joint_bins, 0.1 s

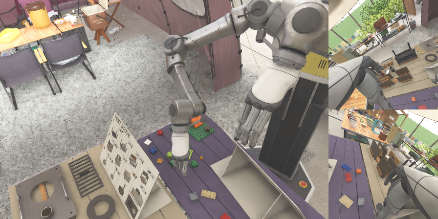R joints 47 55 -69 105 45 -41 40, 648 -182 223, -4 8 -100, 85 53 1, 37, tips 13 14 127, 16 87 127, 7 47 80, -11 44 71. L joints 91 44 -59 110 66 -97 80, 659 45 623, 0 0 -100, -100 0 0, 104, tips 9 10 133, 25 -112 135, 7 -113 135, -11 -113 131. Torso joints 841. Base. Camera 1090 192 1057, -51 -54 -67, -68 73 -7

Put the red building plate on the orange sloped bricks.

136 122 119 118 144 139 106 90 128 128 128 128 128 128 128 128 128 128 128 128 128 128 128 128 128 128 128 255 128 128 128 128 128 128 128 128 128 128 128 128 128 128 128 128
